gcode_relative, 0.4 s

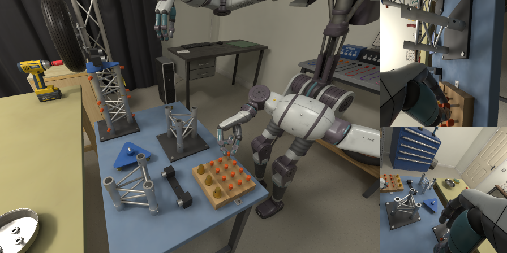R 562 -381 1136, 0 0 -100, 71 71 0, 44, tips 21 26 153, 34 90 154, 9 90 154. L 468 107 776, 30 64 -71, -91 42 0, 0, tips 22 -44 153, 25 -73 155, 9 -54 88. Base. Camera 797 528 1283, -29 -75 -60, -93 36 -1

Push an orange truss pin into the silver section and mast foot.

T1 G91 G1 X0.0 Y0.0 Z0.0 A0.0 B0.0 C0.0 S44.7
T2 G91 G1 X3.8 Y-7.2 Z59.8 A-6.9 B-0.1 C0.7 S0.0
T2 M100 (index) -0.3 1.0 -0.2
T2 M100 (middle) 0.0 0.0 -4.2
